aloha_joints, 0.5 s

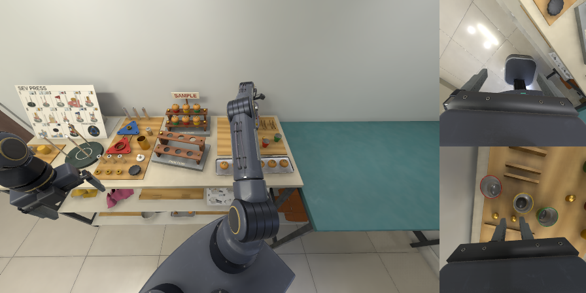R joints 29 57 -42 39 11 70 64, 474 -679 53, -8 -19 -98, -92 39 0, 28. L joints -22 16 -2 96 -19 76 26, 420 147 250, 0 0 -100, 0 -100 0, 110. Torso joints 538. Base. Head -41 50. Camera 31 -52 687, 48 -42 -77, -66 -75 0
[-0.387, 0.274, -0.037, 1.671, -0.327, 1.335, 0.451, 1.00, 0.514, 1.002, -0.729, 0.678, 0.196, 1.216, 1.110, 0.25, 0.538, 0.000, 0.000, 0.000, -0.716, 0.874]

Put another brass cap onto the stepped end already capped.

[-0.387, 0.274, -0.037, 1.671, -0.327, 1.334, 0.450, 1.00, 0.527, 1.039, -0.719, 0.697, 0.202, 1.160, 1.115, 0.25, 0.538, 0.000, 0.000, 0.000, -0.715, 0.874]
